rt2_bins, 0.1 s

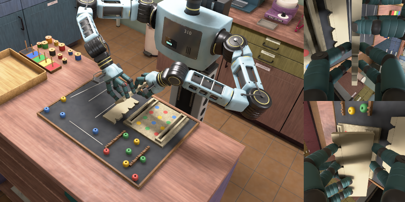R 466 -18 138, 0 71 -70, 0 -70 -71, 54, tips 19 -34 131, 19 35 131, -19 36 131, -19 -35 131. L 393 3 144, 0 -71 -70, -1 -70 71, 8, tips 19 13 131, 19 -11 132, -19 -12 132, -19 13 132. Base. Camera 1174 576 949, -62 -41 -67, -61 79 8

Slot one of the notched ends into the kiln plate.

0 129 128 128 128 128 128 164 129 119 130 127 144 132 127 143 132 127 112 133 128 128 128 128 128 128 255 128 124 126 128 133 124 128 134 124 128 123 125 128 128 128
